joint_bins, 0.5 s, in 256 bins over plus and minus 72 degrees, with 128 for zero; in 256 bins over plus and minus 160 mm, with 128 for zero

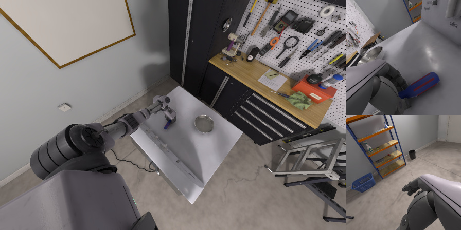R joints -25 15 120 -34 -87 156, 315 -470 1137, 68 -31 -66, -58 -77 -24, 96, tips 15 -12 123, 26 105 124, 5 106 125, -16 106 122, -40 102 103. L joints 14 28 57 67 -75 -87, 415 408 929, -8 -4 -100, -45 90 0, 16, tips 14 -31 123, 22 -62 125, 5 -62 125, -11 -55 122, -30 -56 109. Torso joints 733. Base. Head 55 62. Camera 197 53 1827, 27 38 -88, 82 -57 0

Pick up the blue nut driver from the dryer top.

128 128 128 128 128 128 255 128 128 128 128 128 128 128 128 128 128 128 128 128 128 128 124 130 139 129 126 135 2 128 128 128 128 128 128 128 128 128 128 128 128 128 128 128 128 128 128 128 128 128
